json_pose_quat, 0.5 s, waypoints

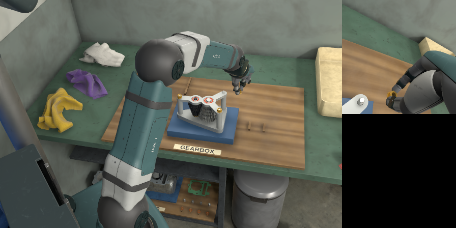R 627 240 139, -2 9 -100, 97 25 1, 2, tips 15 34 124, 16 58 125, 7 44 63. Base. Camera -69 -478 930, 37 64 -67, 83 -55 -7
{"arm": {"position": [0.627, 0.240, 0.139], "rotation": [0.032, -0.611, -0.791, -0.029], "gripper": 0.002, "thumb": [0.015, 0.034, 0.124], "index": [0.016, 0.058, 0.125], "middle": [0.007, 0.044, 0.063]}, "base": [0.000, 0.000, 0.000]}

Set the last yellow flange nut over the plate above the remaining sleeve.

{"arm": {"position": [0.581, 0.267, 0.157], "rotation": [0.037, -0.585, -0.810, -0.024], "gripper": 0.000, "thumb": [0.016, 0.041, 0.122], "index": [0.017, 0.051, 0.123], "middle": [0.007, 0.045, 0.063]}}
